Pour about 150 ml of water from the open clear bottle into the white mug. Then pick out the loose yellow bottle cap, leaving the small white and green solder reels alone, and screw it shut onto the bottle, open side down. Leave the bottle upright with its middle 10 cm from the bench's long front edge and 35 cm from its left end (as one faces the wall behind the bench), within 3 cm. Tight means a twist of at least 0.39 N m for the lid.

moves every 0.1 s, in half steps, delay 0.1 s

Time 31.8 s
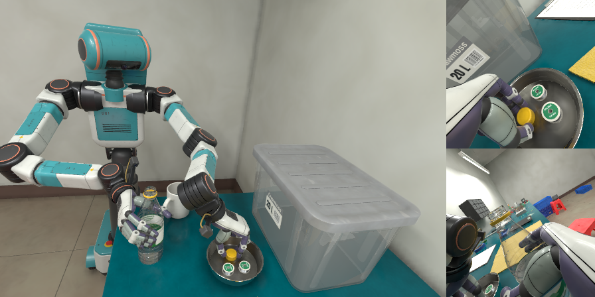C523 R473607369594529482484490402073t515503622i521591622m504592623r488592619l472592603e352601415 L521628372500600500403500476023t515473622i524434623m506435622r492471569l484470560e489585449

Lr500500496l500499499
hold
Lr500500496l500499499
L500496500
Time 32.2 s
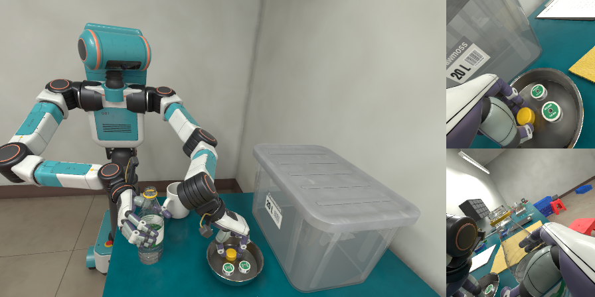C523 R473607369594529482484490402073t515503622i521591622m504592623r488592619l472592603e352601415 L521628372500600500403500476023t515473622i524434623m506435622r492471566l483469558e489585449

R499502502502500494500e502524511 L499484502
R498506503505502484500i500497501m500499500r500497500l500504499e504550525 L497468500
R499512504507502478500t500504501m500496500r500496500l500501500 L492450501
R501512506505502476500t500506501i500490501m500498500r500494500l500498501 L484438501
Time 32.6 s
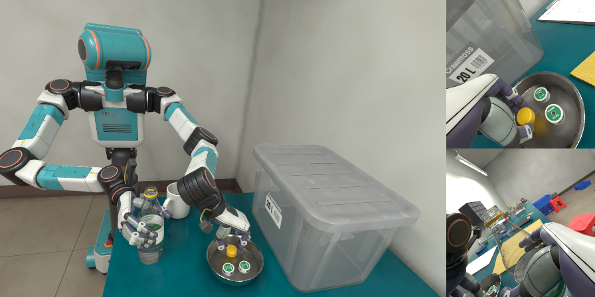C523 R473608369596522482483494402073t515503622i521591622m504592623r488591619l472594602e352606418 L520624372500600500403500475023t515473622i524434623m506435622r492472565l483469557e489584449

R504508505504502481500t501518500i500485501m500495500r500493500l500493503 L477432500
R503506502505502486500t502531495i499479499m500492499l500491503e512536527 L470434500
R502504501t503537491i499478498m500490499 L466434499e496466492
R500502503500500497500t502529492i499481497m500492499l500498501 L461438498e502446494
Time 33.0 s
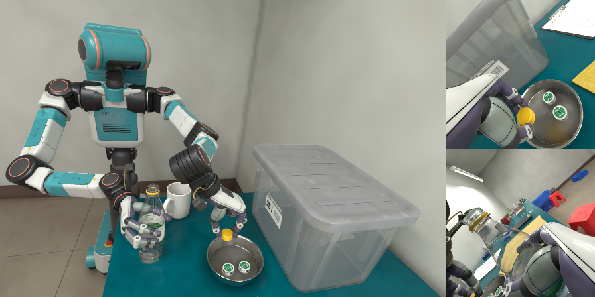C523 R473609369598511482481500402046t517520621i521577623m504584623r488584619l472587605e354615424 L515609372500600500403500476023t515473622i524434623m506435622r492472565l483469557e490578447

Rt501528491i500476495m500489499r500496500l500499500 L456440499e507426498
Ri500476495m500491499r500493500 L454442501e503422500
Rt500525491i500478495r500492500l501497501 L453444499e492426497
Ri499480496l501500500 L450448500e487430498
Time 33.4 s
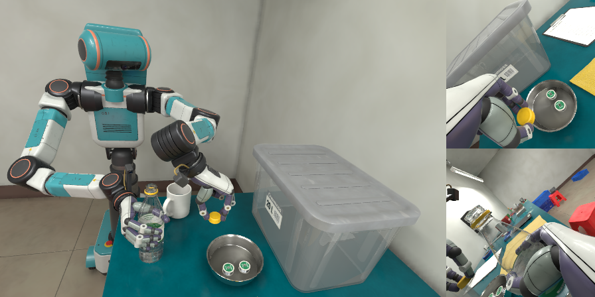C523 R474609370598511482482500402032t517525620i521572622m504573621r488579619l472587605e354616424 L505597372501600500403501475023t515473622i524434623m506435622r492472565l483469557e490564447

L446450499e481436496
Ri499483497l500497501 L444452501e476440495
L443454499e470444493
L441454498e466446495
